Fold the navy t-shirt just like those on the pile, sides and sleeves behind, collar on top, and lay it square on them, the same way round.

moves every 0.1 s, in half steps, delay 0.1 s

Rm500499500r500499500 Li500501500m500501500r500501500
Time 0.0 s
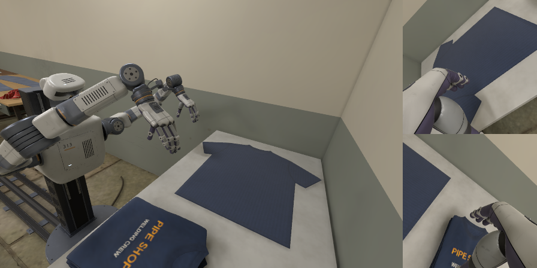C525 R473575386500600500586500449096t515488623i521606624m504606625r487607622l472604602e387567365 L485596503500600500414500551096t515512623i521394624m504394625r487393622l472396602e422597567

R501504503 L504502502
R503512504t500501500i500499500l500499500 L506508505500498500500t500499500i500501500l500501500
R507522508t500504501i500498501r500499500l500499501 L511516510500494500500m500501500r500501500l500501501
R509528509t500513503i500492502m500495500r500497500l500498501 L516520512500492500500t500497501i500502501m500503500r500503500l500502501
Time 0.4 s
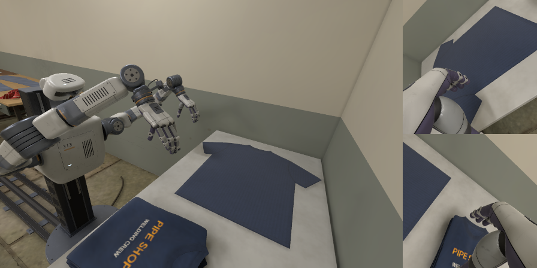C525 R473576386500600500586500449096t515488623i521605624m504606625r487606622l472604602e387567365 L486596503500600500414500550096t515512623i521396624m504395625r487394622l472396602e423597567

R511536514t500502501i500498501m500497500l500498502 L522526515500490500500l500502502
R512542517t500500501i500499500m500499500r500499500l500501500 L524530519500490500500t500497501i500503501m500501500r500501500l500499500
R515550519500498500500t500500499i500499500m500501500r500497500l500497501 L529536523500488500500t500494501i500503501r500503500l500503501
R518556522t500509501i500495501m500498500r500495500l500496502 L532538525500486500500t500487503i500507502m500502501r500506500l500504502
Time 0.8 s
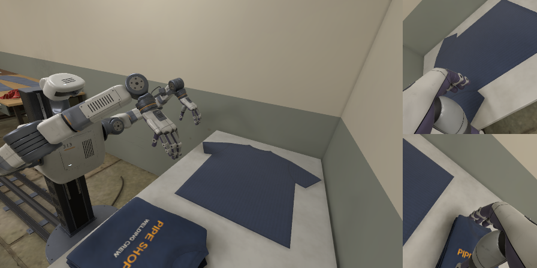C525 R475584389500600500586500449094t515493625i521601626m504603625r488603622l472602603e388570364 L490602507500600500410500544096t515508624i521398625m504397625r488397622l472398603e424602567

R519562525t500503500i500496500m500495500l500499501 L535542528500484500500t500496500i500504500m500505500r500505500l500501501
R518568527t500501500i500496500r500496500l500499501 L537546529500482500500t500498499i500502499r500504500l500501501
R520572528t500500499i500498499m500495500r500496500 L540550531500482500500t500502498i500503498r500504500
R522574528500498500500t500503499i500497499m500495500r500495500l501496502 L544552533502480501500t500499499i500502498m500505500r500505500l501504502
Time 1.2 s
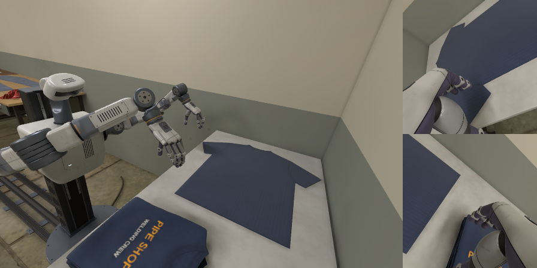C525 R479594393500600500587500450084t515498625i521596626m504599625r488598622l472600605e391575363 L496609511500600499407500536083t515501625i521405627m504401625r488402622l472400605e427611566

R523574531i500497500m500495500r500495500l500496502 L543552535502480501500t500496500i500503498m500505500r500505500l500504502
R521576530t500505500i500495500m500495500r500495500l500495502 L543552535501480498500t500494500m500505500r500505500l500505502
R521576530t500505500i500494500m500495500r500495500l500496502 L543554535501482498500t500495500i500504500m500505500r500505500l500504502
R522578528t500506500m500495500r500495500l500496502 L543554535500480500500t500495500i500505500m500505500r500505500l500504502
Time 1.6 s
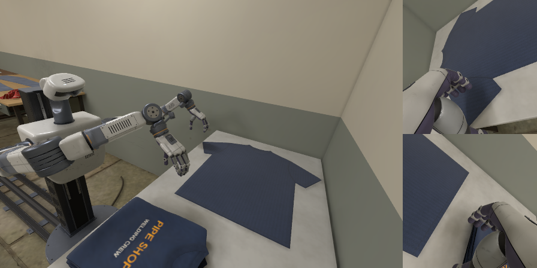C525 R483608399500600500587500451076t515502624i521592625m504593625r488592622l472595607e395582364 L504619518500600500403500523076t515498624i521408625m504406625r488408622l472405607e428619565

R523576529500498500500t500505500i500495500m500495500r500495500l500493502 L541552534500480500500t500495500i500505500m500505500r500505500l500507502
R521572526t500505500i500495500m500495500r500495500l500496501 L540548531500482500500t500495500i500505500m500505500r500505500l500504501
R520568528t500505500i500495500m500495500r500496500l500495500 L539548530501484498500t500496500i500505500m500505500r500504500l500505500
R519564525t500502500i500499500m500499500r500495500l500497499 L537546529503484499500t500496500i500505500m500505500r500504500l500500499
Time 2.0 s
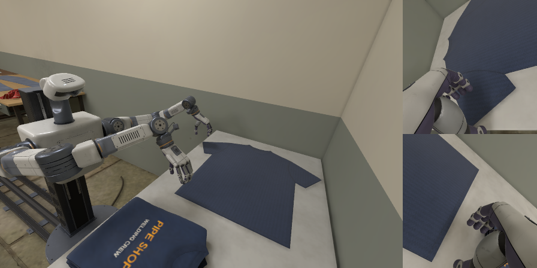C525 R487625405500600500588500452062t515509624i521585625m504586625r488585622l473586610e399588367 L514630525500600500400500509063t515492624i521414625m504413625r488415622l473414610e429625563

R517560524t500514500i500493500m500496500 L533542527500484500500t500496500i500504500m500505500r500503500l500499499e496498503
R514552520t500504500i500496500m500495500r500496500l499502499 L531536524500486500500i500502500m500501500r500504500l499502498e496490505
R512546517l499499499 L527530522500488500500t500485498i500508499m500504499e499492502
R513538515501498498500t500501500i500498500m500499500r500498500 L522526518501490498500t500499500i500501500m500501500l499498498e503496499
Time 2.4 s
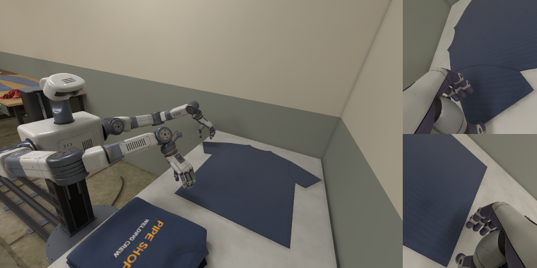C525 R491636409500600500588500452048t515517624i521579625m504582625r488580622l472585610e402594370 L520638530500600500400500500055t515488624i521419625m504417625r488419622l473418611e429625564

R510532512t500507500i500496500m500499500l500496500 L520522514501492498500t500491499i500506499m500504499r500501500l500500499e503496499
R506526510t500502500i500498500m500499500l500499500 L515518510500492500500t500504501i500499501m500503501
R504516506t500497500i500501500m500498500 L508510506
Rt500495500i500502500m500498500
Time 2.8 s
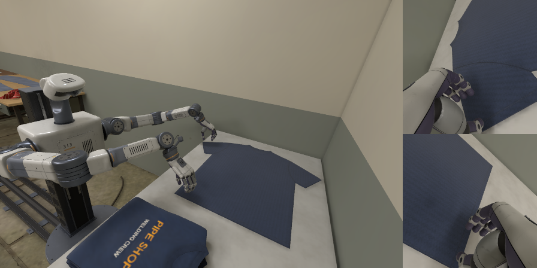C525 R492641411500600500588500453043t515520624i521576625m504580625r488579622l472581609e403598372 L523642532500600500400500495043t515481624i521424625m504421625r488420622l473418609e429624564

Li500499500
R500500500 L500500500
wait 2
R500504500 L502504501
R500508500 L503508499
R500510500 L503512499
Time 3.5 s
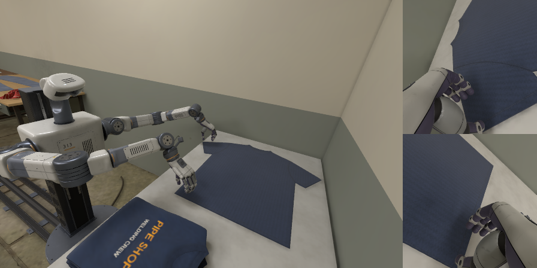C525 R493642411500600500588500453048t515515624i521578625m504578625r488579622l472581609e403598373 L524642533500600500400500494048t515484625i521421626m504422626r488421622l473419609e429624564

R500512500 L503512499
R500512500 L504512502
R500512500499500502500 L504512502
R501512498 L504512500
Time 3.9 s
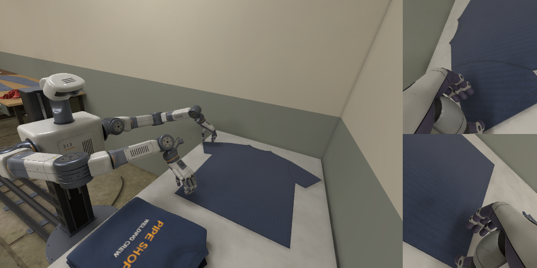C525 R493644412500600500588500453048t515515624i521578625m504578625r488579622l472581609e404600373 L524644532500600500400500494048t515484625i521421626m504422626r488421622l473419609e429625563

R500512500 L503512499
R500514500 L503512499
R500512500 L503512499
R500514500 L504514500
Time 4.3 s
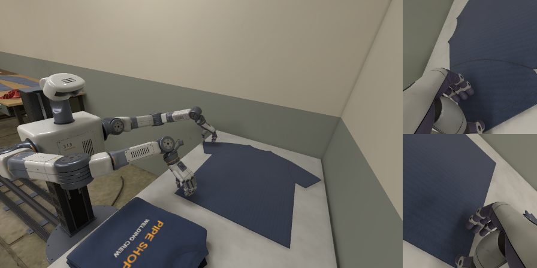C525 R493647411500600500588500453048t515515624i521578625m504578625r488579622l472581609e404601373 L525647533500600500400500494048t515484625i521421626m504422626r488421622l473419609e429626563

R502512501 L504514502
R500512500 L502512501
R500510500 L502510501
R500508500 L503508499
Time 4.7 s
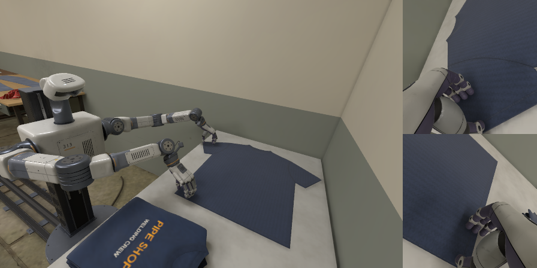C525 R493650411500600500588500453048t515515624i521578625m504578625r488579622l472581609e404602373 L526650533500600500400500494048t515484625i521421626m504422626r488421622l473419609e429627563

hold
hold
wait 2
R500502500 L500502500
R500506500 L500506500
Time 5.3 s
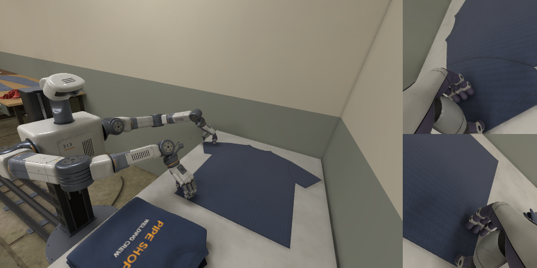C525 R493651411500600500588500453048t515515624i521578625m504578625r488579622l472581609e404602373 L526651533500600500400500494048t515484625i521421626m504422626r488421622l473419609e429628563

R500508500 L500508500
R500508500 L500508500
R501508498 L500508500m500499500
R500508500 L500508500
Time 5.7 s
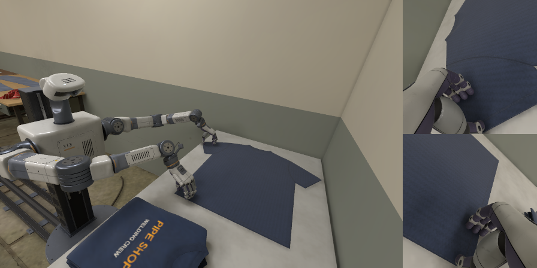C525 R493651411500600500588500453048t515515624i521578625m504578625r488579622l472581609e404603373 L526651533500600500400500494048t515484625i521422626m504422626r488421622l473419609e429628563

R500508500 Lt500501500
L500510500
Lm499500500
Rt500501500r500495500l500495500 Lt500499500i500501500r500505500l500505500
Rt500511499i500494500m500497500r500494500l500494500 Lt500490498i500506499m500503499r500507500l500506500
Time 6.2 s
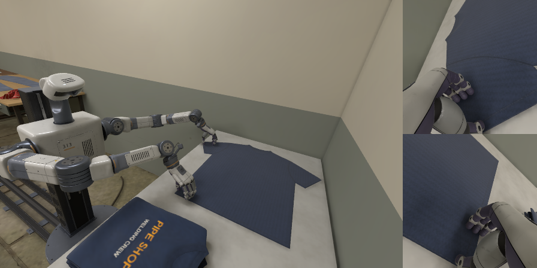C525 R493652411500600500588499453048t515515624i521578625m504578625r488579622l472581609e404603372 L526651533501600500400501494048t515484624i521421626m504422625r488421622l473419609e429629563

R500510500t501521496i500489499m500495499 Lt501481497i500510499m500505499
Rt502526494i500486498m500493499r500497500l500497500 Lt502476495i500513498m500507499l500503500
R500508500t502521494i500486497m500492498r500496500l500496500 Lt502477494i500514498m500508499r500503500l500503500
Rt501509498i500491499m500493500r500494500l500494500 L500510500t501487496m500507499r500505500l500505500
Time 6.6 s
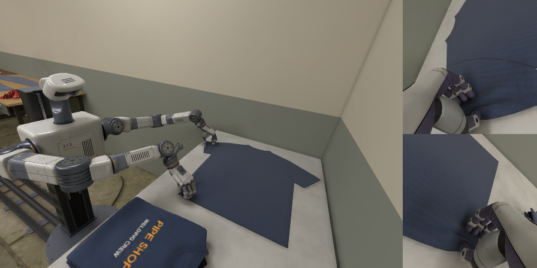C525 R493652411500600499588499453018t516537620i521568624m504573624r488573622l472575609e404603372 L526652533501600500400501494021t516465621i521431624m504427624r488427622l473425609e429629563

Rt499498502i500497500r500493500l500494500 Lt500499500i500505499m500505500r500507500l500507500
R500506500t499492503i500500501r500494500l500495500 Lt499506503i500501500r500507500l500506500
R502508501t499493503m500499501r500495500l500495500 Lt499508504i500500501m500501501l500505500
Rt499494503i500501501r500496500 L500510500t499507503i500499501r500503500l500503500
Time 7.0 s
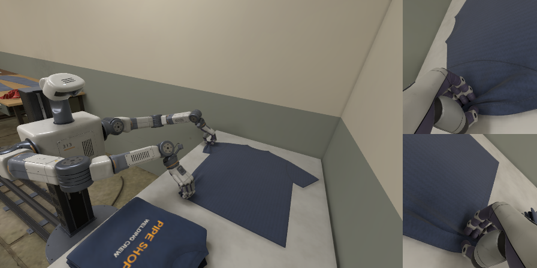C525 R493652411500600500588500453012t516538621i521564624m504567624r488565622l472568609e404603372 L526652533501600500400501494011t516461621i521436624m504434624r488435622l473433609e429629563

Rt499494502i500502501 Lt499506502m500500501r500502500l500503500
R499510502l500498500 Li500499501m500501501r500502500
Rm500500501r500499500 Lt500504501
Rt500494502i500503501m500501501r500502500l500501500 Lt500505501i500497501m500499501r500498500l500498500
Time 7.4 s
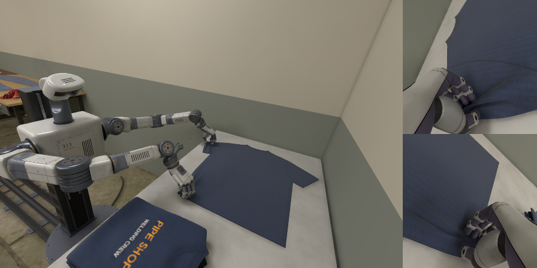C525 R493652411500600500588500453016t516534623i521564624m504566624r488562622l472564609e404603373 L526652533501600500400501494016t515467623i521436624m504434624r488438622l472436609e429629563

R502510501t500491502i500505501m500503501r500506500l500506500 Lt500508502i500495501m500496501r500494500l500494500
R502508501t500490502i500506501m500505501r500509500l500509500 Lt500509502i500493501m500495501r500491500l500491500
Rt499490501i500506500 Lt500509501m500495501
Rt499490501i500506500m500504500 Lt500508500i501494500m500495500
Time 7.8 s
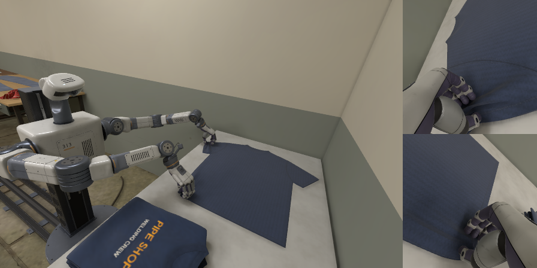C525 R493652411500600500588500453022t516530624i521567625m504568625r488567622l472569609e404603373 L526651533501600500400501494023t515471624i521433625m504432625r488433622l472431609e429629563

Rm499503500 L502512501t500508500m500496500
Rt499494501m499503501 Li501496500
Rt500498501i500501501m500502501r500496500l501497500 Lt500502501r500505500l500505500
Rt501511498i500496500m500498500r500495500l501496500 Lt501487498i499505500m500503500
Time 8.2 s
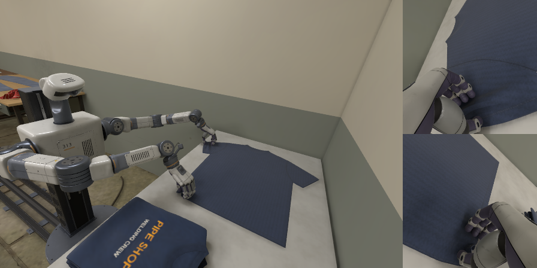C525 R493652411500600500588500453034t515522624i521572625m504571625r488571622l472573609e404603373 L526651533501600500400501494034t515478624i521429625m504428625r488429622l472427609e429629563

Rt502524494i500489498m501494499 Lt502472492i499513497m500507498l500504500
Rt503532489i500485496m500491498l500497500 Lt504460484i499521494m500511497
Rt503528488i500485495m500491497r500498500l500497500 Lt504468485i500519494m500511497r500502500l500502500
Rt502515493i500490497m500493498r500497500l500496500 Lt502483492i500514496r500503500l500503500
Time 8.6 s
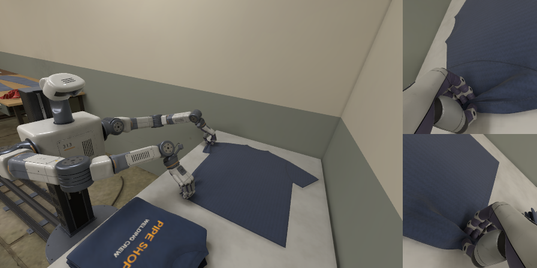C525 R493652411500600500588500453002t517546618i521562623m504565624r488566622l473569609e404603373 L526652533501600500400501494003t516455618i521437623m504436623r488434622l472432609e429629563

Rt500506498i500493498m500496499r500496500l500496500 Lt502488495i499512497m500505500r500504500l500504500
R502508501t500501501i500495499m500498500 L500510500t501494498i499510498m500503500r500504500l500504500
Rt499497502i500497500m500499501r500497500l500497500 L500512500t500498501i499507499m500502501r500504500l500504500
Rt499494503i500499500 Lt500502501i500505499m500501500r500504500l500504500
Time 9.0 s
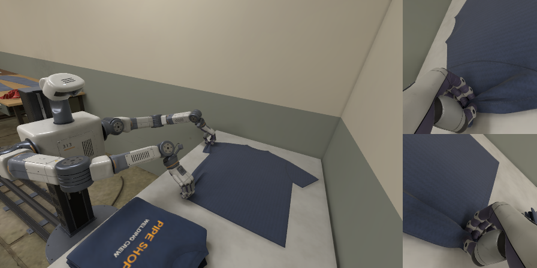C525 R493652411500600500588500453001t517547619i521562623m504563623r488562622l473564609e404603373 L526652533501600500400501494002t516455619i521437624m504438624r488438622l472436609e429629563

R500510500r500498500l500498500 Lt500503502
Rt499496502i500499500r500498500 L500512500t499505502i500502500m500500501r499500500l501500500
Rt500501500i500497500m500499500 Lt499510503i500497501m500497501r499500500l501500500
Rt501512495i499492498m500496499 L500510500t500500501i500501500m500500501
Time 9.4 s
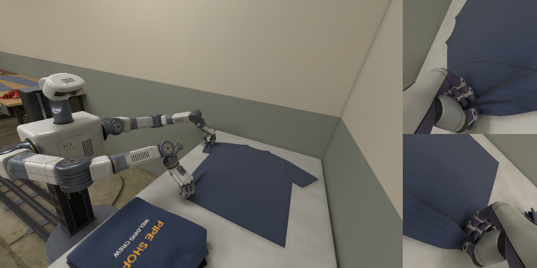C525 R493652411500600500588499453005t516541621i521561624m504562624r488560622l473562609e404603372 L526652533501600500400501494006t516460622i521439624m504439624r487441622l473439609e429629563

Rt502519492i499489497m500494499l500499500 Lt501489496i500506498m500503499r500501500l500501500
Rt502517493r500499500 Lt502483494i500509498m500505499
Rt503521490i500487496m500494498l500498500 Lt502481491i500511496m501506498
Rt504528484i500482493m501491497r500498500l500498500 Lt504471484i499518493m501508497l500501500
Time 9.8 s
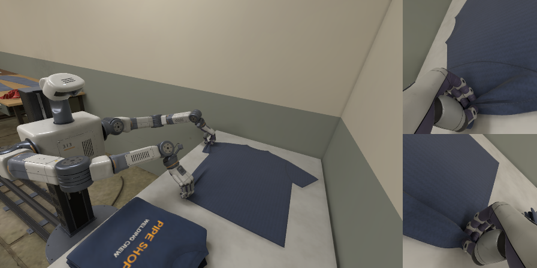C525 R493652411500600500588499453001t516544621i521560624m504560624r488559622l473561609e404603372 L526652533501600500400501494002t516457621i521439624m504441624r487441622l473440609e429629563

R502510501t504529482i499481492m501490496r500498500l500498500 Lt504470482i499519492m501509496r500501500
Rt504530482r500498500l500498500
Ri499481492m500490496 Lt505470482i500520492m500509496r500502500l500501500
Ri501480492r500499500 Lm500510496
Rt505530482m500489496r500499500l500499500 Li499521492l500502500
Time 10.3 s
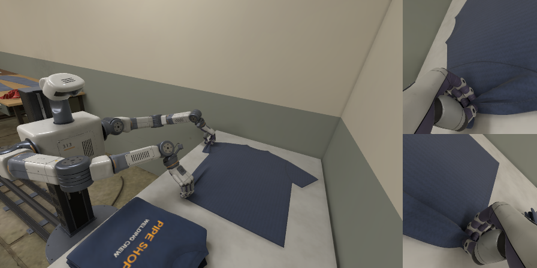C525 R493652411500600500588499453000t516544621i521560624m504559624r488557622l472558609e404603373 L526652533501600500400501494000t516456621i522439624m504441624r487443622l473441609e429629563

Rr500498500 Lt504470481r500501500
Ri497479492l500499500 Li496522491m501509496r500501500l500502500
R501510503t504531481l500499500 Lt503469482r500502500
R499508502 L500510500
R496504500t506532481i502479491m501489496l500499500 L496506503
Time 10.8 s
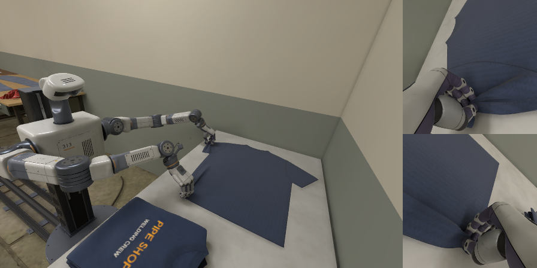C525 R493652411500600500588499453000t515544621i517559625m504558624r488555622l472557609e404603373 L526651532501600500400501494000t516455621i520439625m504443624r487444622l473443609e429629563

R491498500r500499500 L492502503i500524490m500510496
R487492503 L487496505501500503500t504470481l500501500
R482490505i504478491l500499500 L482492505
R478490505502500501500m501488495 L478490505501500503500t505470481i501525490r500501500
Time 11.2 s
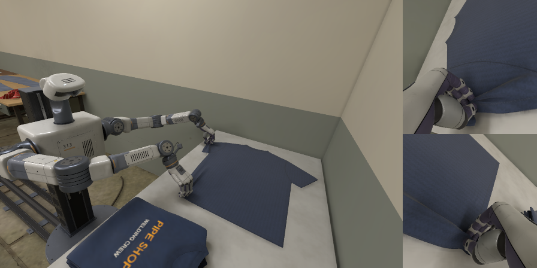C525 R491651412500600500588500453000t514544621i516559625m504558625r488554622l472556609e404602371 L524651533500600500400500494000t516454621i519438625m504443624r487445622l473443609e428630563

R473492505 L473488505
R469492505t505533480r500499500 L468488507
R462494508i500477490 L463490507t505469481m501511496l500501500
R457496510l500499500 L460492509
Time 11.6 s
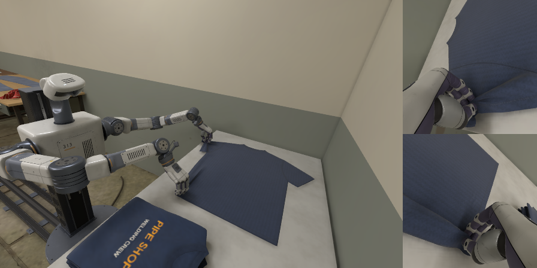C525 R486649413500600500588501453000t516544622i520559625m505558625r488554622l472556609e402600368 L520649534499600500400499494000t516454621i519438626m503443624r487446622l472444609e426634563

R454498511 L455494509i501525489
R453498510m499487494 L453498510t505468480i501526489m502511495r500501500l500501500
R451498509r500499500 L451500509
R450500511m500487494 L450500511r500501500
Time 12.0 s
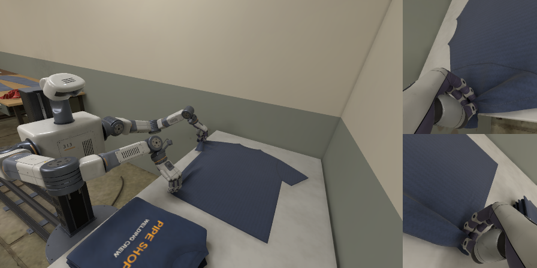C525 R479649414500600500588500453000t518544622i525559625m505558625r488553622l472555609e400599364 L512648536500600500400500494000t517453621i521438626m503444625r487446622l472445609e423642563

R448500510t503534480 L447500512
R447500512 L447500512
R446500511 L447500512
R446500511t503534479m500487494l500499500 L446498509
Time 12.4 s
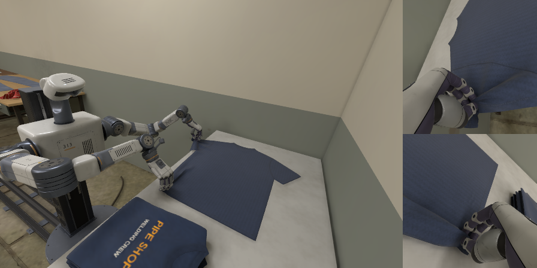C525 R468649417500600500588500453000t519545622i525559626m505558625r488552622l472555609e398597360 L501648538500600500400500494000t518453621i522438626m505444625r487447622l472446609e418650562

R446500509 L446500511
R448500510 L447500512e467520504
R450500511 L450500511e461508512
R450500511 L451500509e458500517
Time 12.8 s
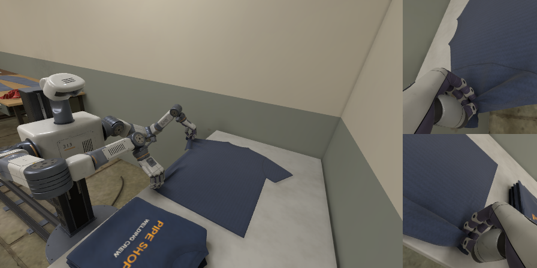C525 R458649419500600501588500452000t519545622i525559626m504558626r488552622l472554609e396596357 L491647540500600500400500493000t518453621i522438626m505444625r487447622l472446609e412656561

R451500509 L451500509e456500516
R454500511 L454500508e456500516
R457500510 L457500510e459496516
R460500509 L460500509e458494517
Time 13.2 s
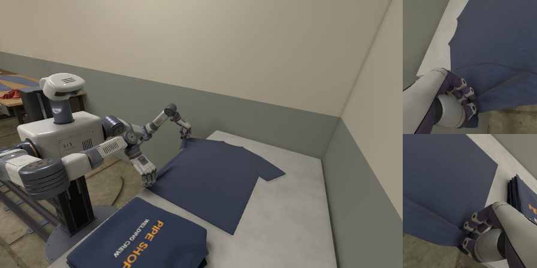C525 R448649421500600501588500452000t519545622i525559626m504558626r488552622l472554609e395595355 L481647542499600500400500493000t518453621i522438626m505444625r487447622l472446609e404657564

R463500507 L462500508e463494513
R468500507 L468498507e466496510
R472500506 L472500506e472496506
R478500505 L476500504e474496507
